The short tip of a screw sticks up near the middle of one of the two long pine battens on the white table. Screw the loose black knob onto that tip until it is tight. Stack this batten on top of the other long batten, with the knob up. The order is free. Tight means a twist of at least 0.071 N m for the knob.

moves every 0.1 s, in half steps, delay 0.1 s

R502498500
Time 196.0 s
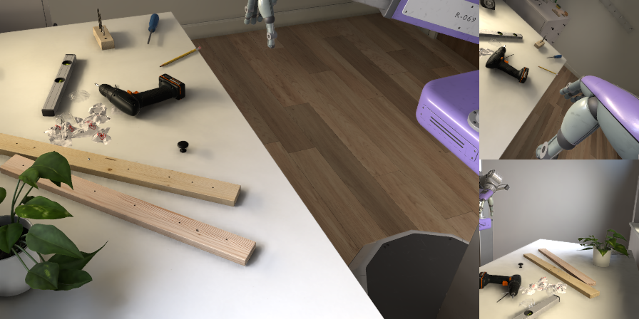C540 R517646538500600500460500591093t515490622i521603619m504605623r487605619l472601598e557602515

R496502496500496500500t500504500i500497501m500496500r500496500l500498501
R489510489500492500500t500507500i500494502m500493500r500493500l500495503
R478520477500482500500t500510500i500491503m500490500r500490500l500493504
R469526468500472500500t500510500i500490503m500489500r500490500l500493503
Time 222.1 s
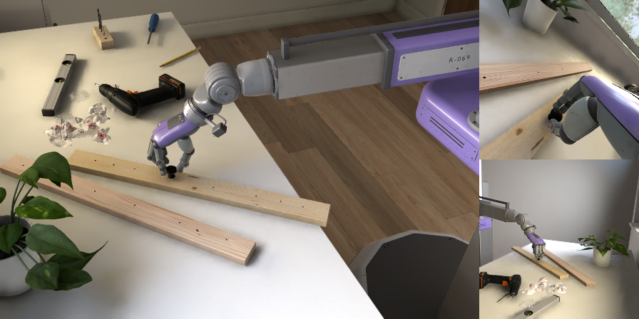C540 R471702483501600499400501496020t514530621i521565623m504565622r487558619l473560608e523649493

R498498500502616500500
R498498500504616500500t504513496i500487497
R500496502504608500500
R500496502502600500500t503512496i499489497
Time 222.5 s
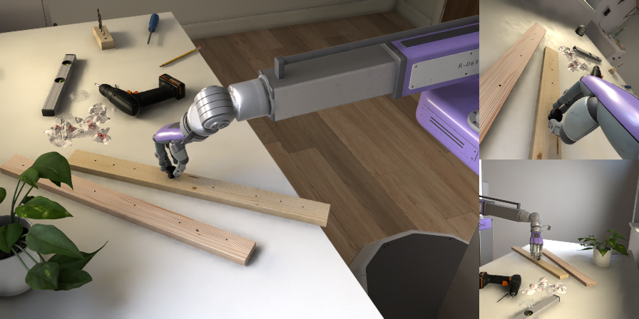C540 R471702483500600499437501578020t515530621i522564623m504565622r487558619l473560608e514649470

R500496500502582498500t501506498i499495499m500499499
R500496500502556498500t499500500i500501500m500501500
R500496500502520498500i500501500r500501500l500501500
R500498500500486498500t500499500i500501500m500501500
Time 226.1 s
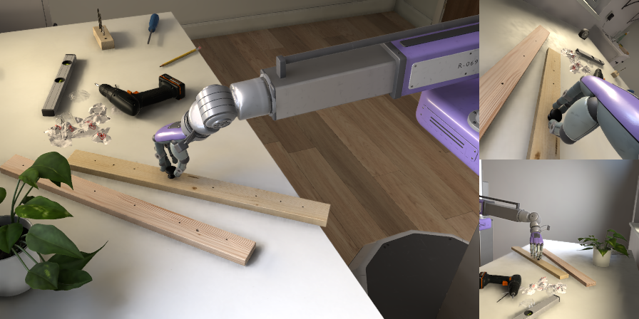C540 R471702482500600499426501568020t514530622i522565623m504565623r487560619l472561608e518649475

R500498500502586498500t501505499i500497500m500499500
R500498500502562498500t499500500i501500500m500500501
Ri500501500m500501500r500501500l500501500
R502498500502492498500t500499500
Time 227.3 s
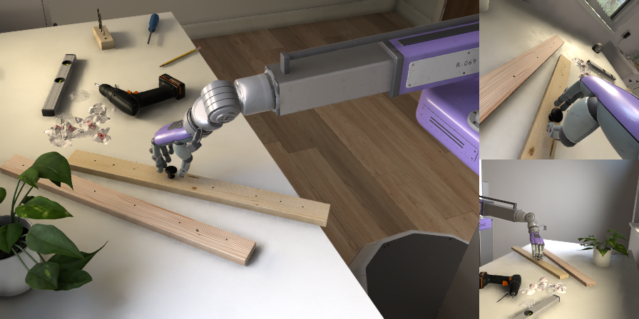C540 R471703482501600500405501531032t514524622i521571623m504572623r487571620l472571608e523649483

R502496504498390502500
R502496504498388502500
R500496504498386500500
R500496504496384500500
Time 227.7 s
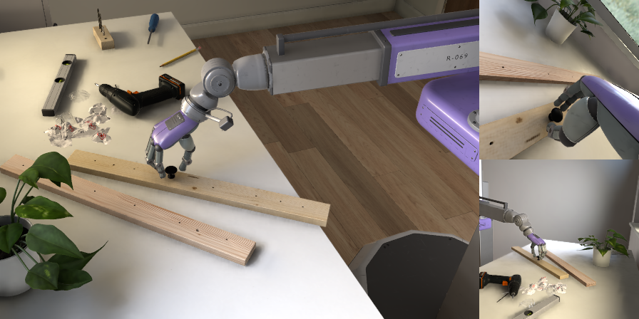C540 R472703483500600502417501444032t515524622i521571623m504571623r487572620l472573608e515649505

R500496502496386500500
R500496502496396500500
R500496502498412498500t500503500i500499500m500497500r500496500l500495500
R500496502498434498500t500505500i500497500m500495500r500495500l500494500
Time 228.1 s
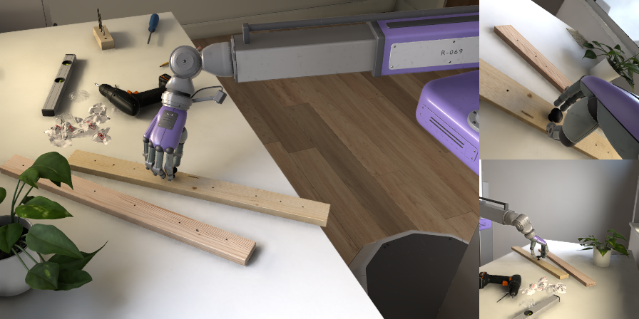C540 R471703483499600501473501404032t515524622i521571623m504571623r487572620l472573608e501649512

R500496502498462498500m500495500r500495500l500494500
R502496502500482498500t500504500i500497500m500496500r500496500l500497500
Rt500503500i500497500
R502498500500500500500i500497500m500499500
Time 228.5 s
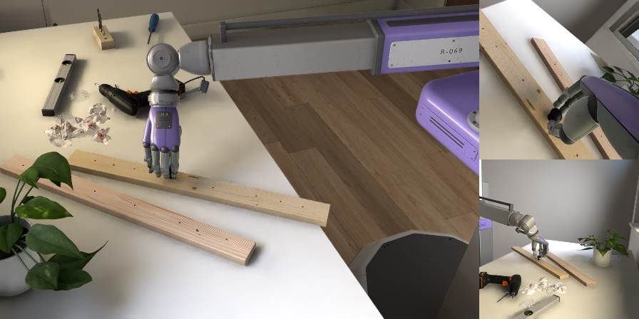C540 R471702483500600500507500400023t515529622i521567623m504566623r487566620l472566608e491649512

Ri500501500m500498499r500498500l500499500
Rt501508498i499498500m500497499r500496500l500497500
R502498500500508500500t501511496i499496499m500496498
R502498500500522500500m500496499
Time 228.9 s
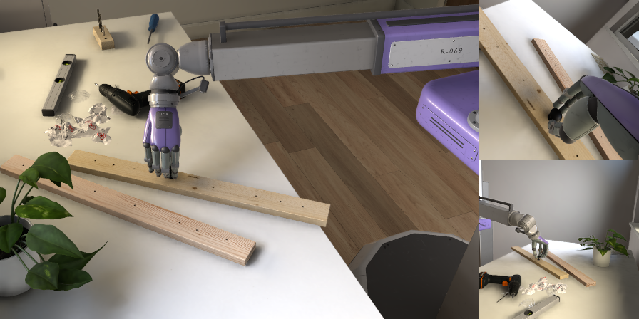C540 R471702483500600500506500400021t515530622i521567623m504565623r487562620l472564608e492649512

R502498500500542500500t501510497i500495499m500494499r500498500l500498500
R502498498500570500500
R502498498500592500500t501511497i500494499
R502498498500604502500t501513496i500493499m501494498
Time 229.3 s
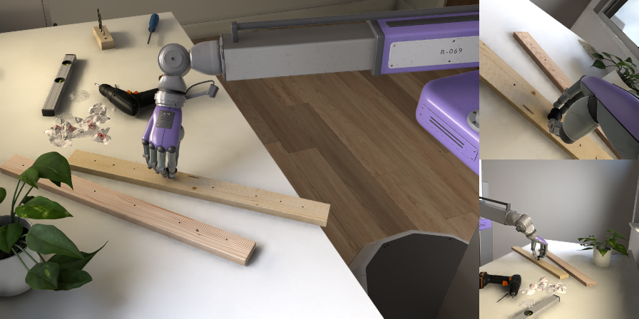C540 R471702483501600501467501406020t515531622i521566623m504565624r487560620l472562608e504649511

R502498498500612502500t501514496
R502498498500614502500t500513496
R500498498502612502500t500511497i499494499m500495498
R500498498502612502500t500508498i499496499
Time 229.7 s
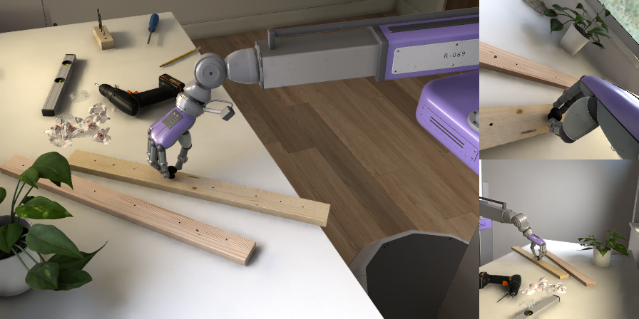C540 R471702483501600500414501450019t515531622i522566623m504565624r487560620l472562608e518649503

R500500498502610502500t499505498i500497499m500496498
R498500498502612502500t499504499i500498500
R498498500502614502500
R498498502502616500500t500509498i499495499m501494499
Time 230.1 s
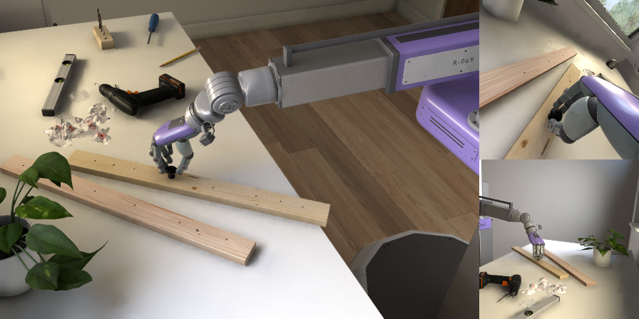C540 R471702482501600499407501538021t514530622i521567623m504565623r487560620l472562608e521649480

R498498502502614500500t501510497m501495499
R498498500502604500500t500508498i500497499m500496499
R500498500502590498500t500505499i500498500m500498499
R500498502502568498500t500501500i500499500m500499500
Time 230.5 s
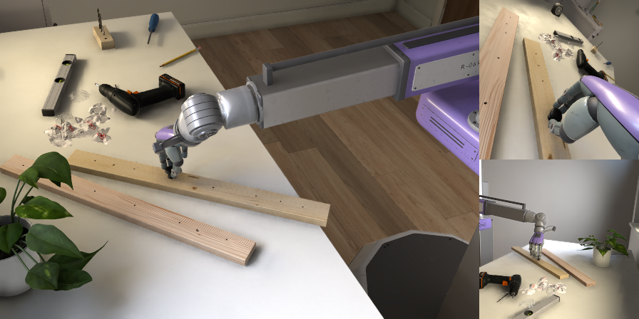C540 R471702482499600499461501592020t514530622i521566623m504565623r487560620l472562608e507649466

R500498502502536498500t500499500i499500500m501500500r500501500l500501500
R500498500502498498500i500501500m500501500
R502498500500464500500t500499500r500502500l500502500
R502500500500434500500i500502500m500501500r500502500l500502500
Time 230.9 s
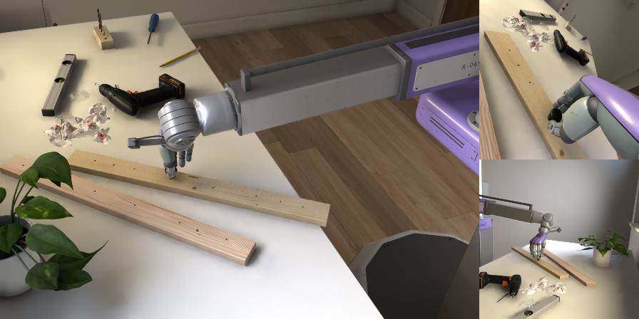C540 R470702482500600500477500597023t514529622i521567623m504567624r487561620l472563608e506649465

R504500500500410500500t500496500i500504500m500504500r500504500l500504500
R502498500500396500500t501495499m500506499r500508500l500508500
R504496500500388500500t501496500i500502500r500509500
R504496500498386502500i500501499m500501499l500505500
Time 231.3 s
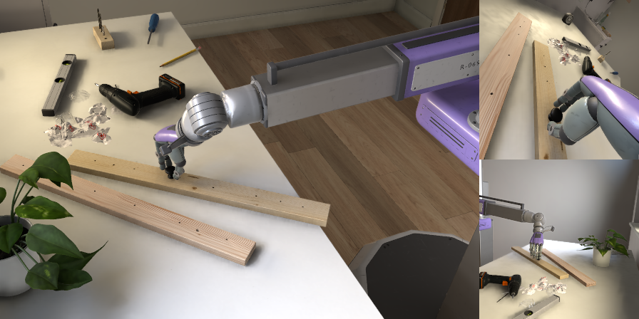C540 R471703482501600501422500562031t515525622i521571624m504571623r487567620l472569608e520649477

R504496502498386502500m500499500l500503500
R502496504498388502500t500501500
R502496504498388502500
R502496504498388502500
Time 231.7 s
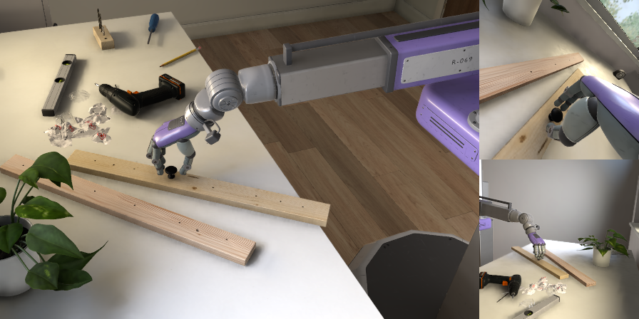C540 R471703482501600501400501494033t515523622i521571623m504571623r487572620l472573608e523649492

R502496504498386500500
R500496504496386500500
R500496502496388500500
R500496502496394500500
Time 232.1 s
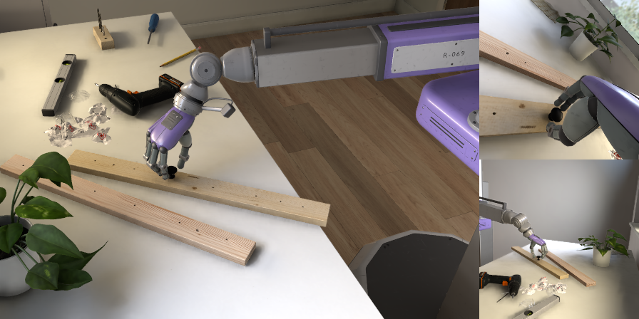C540 R471703483500600501444501417032t515524622i521572623m504571623r487572620l472573608e507649510

R500496502498406498500t500503500m500498500r500497500l501497500
R500496502498432498500t500506500i500497500m500495500r500494500l500495500
R500496502498460498500m500495500l500495500
R502496502498498498500t500504500i500497500m500495500r500496500l500496500
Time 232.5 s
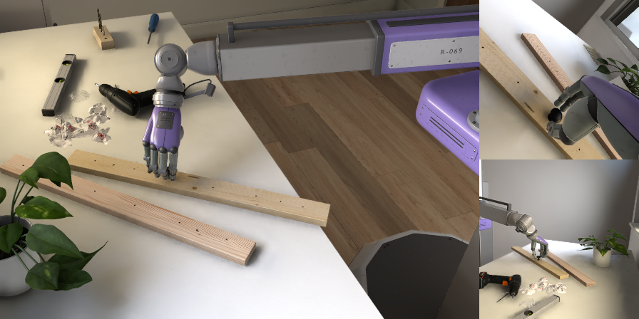C540 R471703483499600500500500400026t515528622i521570623m504568623r487567620l472570608e493649512

R502498500500530500500t500500499i500497500
R502498498500564500500m500500499
R502498498500588500500i500497500m500500499
R502498498500602500500t500504499i500501500m500498499r500498500l500497500
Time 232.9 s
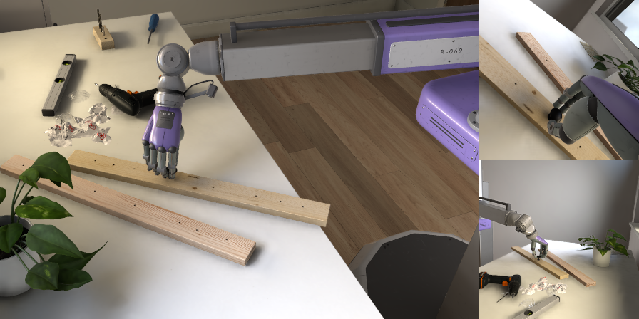C540 R471702483500600500479500402023t515528622i521567623m504566623r487565620l472567608e499649512

R500498498500610500500t501510498i500498500m500496500r500497500
R500498498500616502500t501514496i500494499m500494499l500497500
R500498498502616502500t501514496i500493499
R500498498502612502500i499492498m501493498r500498500
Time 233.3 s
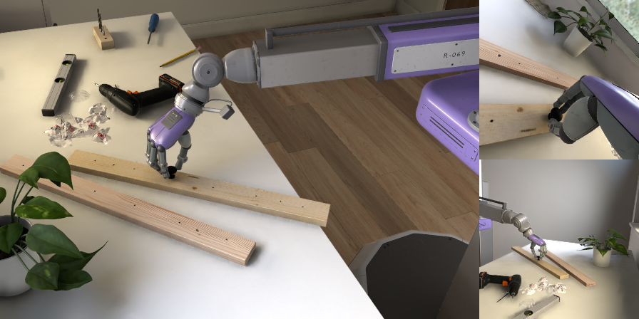C540 R471703483501600500410501456020t515531621i521567623m504566623r487562620l472564608e520649500

R498498498502610502500l500499500
R498498498502612502500t501513496
R498498500502612502500
R498498500502616502500
